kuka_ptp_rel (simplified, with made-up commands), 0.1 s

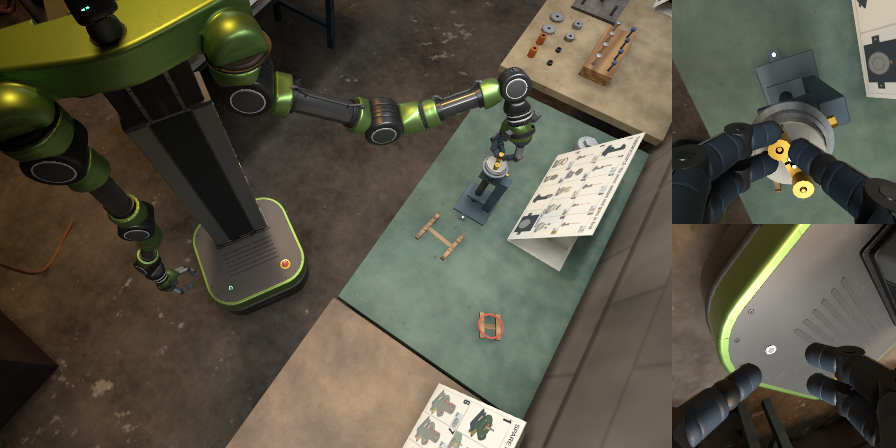R joints 101 -5 30 40 -41 95, 100 -253 403, -4 54 -84, -72 57 40, 29, tips 0 -24 145, 12 23 147, -12 23 146. L joints 70 55 60 35 -92 126, 379 851 1023, 1 1 -100, 99 13 1, 5, tips 0 11 145, 12 -10 146, -12 -10 146. Torso joints 580. Base. Camera 788 141 2042, -37 15 -92, 41 91 -2

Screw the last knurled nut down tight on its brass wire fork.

R: GRIP(28.9)
L: PTP_REL {A1 0.02, A2 1.78, A3 -3.58, A4 0.67, A5 -2.66, A6 -5.81}
L: GRIP(0.0)
